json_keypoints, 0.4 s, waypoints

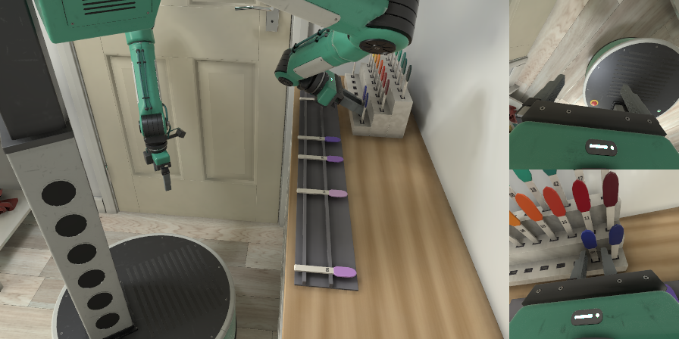R 617 -163 891, 73 -50 -47, -57 -82 0, 27. L 175 253 526, 0 0 -100, -2 -100 0, 110. Camera -77 -839 1412, 39 68 -62, 88 -48 1
{"right": {"points": [530.0, -102.7, 947.2, 630.5, -143.3, 890.6, 603.9, -182.0, 890.6]}, "left": {"points": [174.8, 253.0, 645.8, 174.0, 187.9, 525.9, 176.0, 317.9, 525.8]}}

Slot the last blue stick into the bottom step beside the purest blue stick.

{"right": {"points": [529.6, -101.9, 970.2, 622.1, -137.2, 898.5, 595.5, -175.8, 898.5]}, "left": {"points": [174.9, 253.0, 645.8, 174.1, 187.9, 525.9, 175.9, 317.9, 525.8]}}
